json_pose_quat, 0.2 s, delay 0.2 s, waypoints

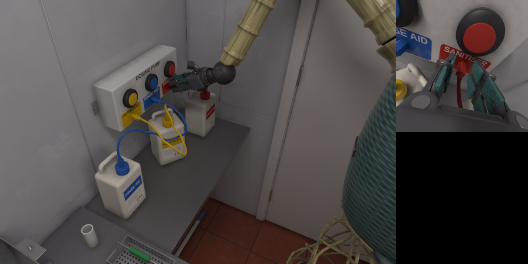R 869 -211 309, 90 -2 -44, 2 -100 9, 34. Camera 292 674 898, 37 -69 -63, -88 -48 0
{"arm": {"position": [0.869, -0.211, 0.309], "rotation": [0.030, 0.848, 0.033, 0.529], "gripper": 0.034}}

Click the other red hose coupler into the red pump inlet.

{"arm": {"position": [0.823, -0.190, 0.357], "rotation": [0.071, 0.837, 0.098, 0.534], "gripper": 0.046}}
